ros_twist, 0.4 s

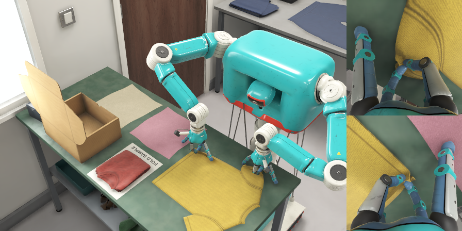R 376 -126 13, 1 0 -100, -100 0 -1, 0, tips 0 -6 122, 83 0 119, 0 7 122, -83 0 119. L 295 148 10, 1 -1 -100, 100 1 1, 0, tips 0 6 120, 82 0 119, 0 -2 117, -76 0 122. Base. Camera 1312 677 1257, -54 -54 -64, -69 72 -3

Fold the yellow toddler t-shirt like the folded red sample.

right_twist: {linear: {x: -0.005, y: -0.001, z: 0.019}, angular: {x: 0.00, y: 0.01, z: 0.02}}
right_gripper: {position: 0.000}
right_thumb: {thumb_x: 0.000, thumb_y: 0.000, thumb_z: 0.000}
right_index: {index_x: 0.000, index_y: 0.000, index_z: 0.000}
right_middle: {middle_x: 0.000, middle_y: 0.000, middle_z: 0.000}
right_ring: {ring_x: 0.000, ring_y: 0.000, ring_z: 0.000}
left_twist: {linear: {x: -0.004, y: -0.001, z: 0.017}, angular: {x: 0.00, y: 0.00, z: 0.00}}
left_gripper: {position: 0.000}
left_thumb: {thumb_x: 0.000, thumb_y: 0.000, thumb_z: 0.000}
left_index: {index_x: 0.000, index_y: 0.000, index_z: 0.000}
left_middle: {middle_x: 0.000, middle_y: 0.000, middle_z: 0.000}
left_ring: {ring_x: 0.000, ring_y: 0.000, ring_z: 0.000}
cmd_vel: {linear: {x: 0.000, y: 0.000}, angular: {z: 0.000}}
